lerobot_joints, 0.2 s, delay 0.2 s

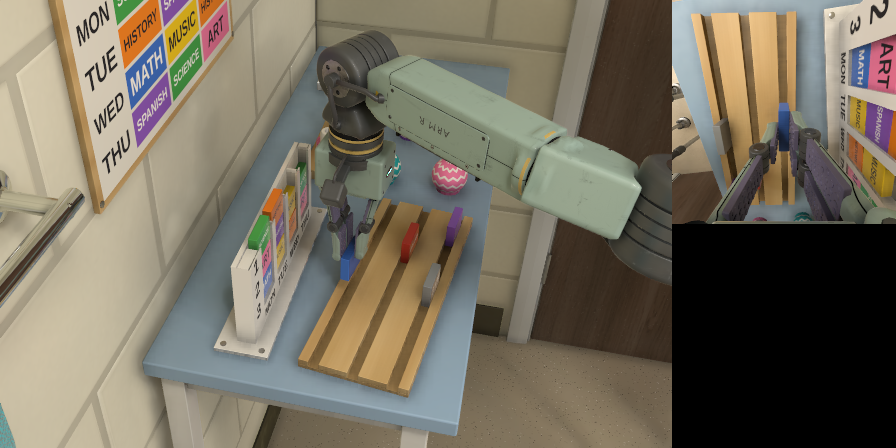R joints -79 106 85 100 74 92 -114, 674 224 95, 0 0 -100, 100 3 0, 11. Torso joints 561. Base. Camera 393 966 757, 30 -72 -62, -92 -39 1
{"j1.pos": -78.6, "j2.pos": 105.8, "j3.pos": 85.2, "j4.pos": 100.5, "j5.pos": 73.8, "j6.pos": 91.6, "j7.pos": -114.5, "grip.pos": 9, "t1.pos": 560.6, "forward.pos": 0.0, "left.pos": 0.0, "turn_left.pos": 0.0}

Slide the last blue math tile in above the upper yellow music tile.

{"j1.pos": -76.6, "j2.pos": 106.3, "j3.pos": 80.0, "j4.pos": 96.6, "j5.pos": 72.8, "j6.pos": 97.9, "j7.pos": -80.5, "grip.pos": 0, "t1.pos": 560.6, "forward.pos": -0.1, "left.pos": 0.0, "turn_left.pos": 0.0}
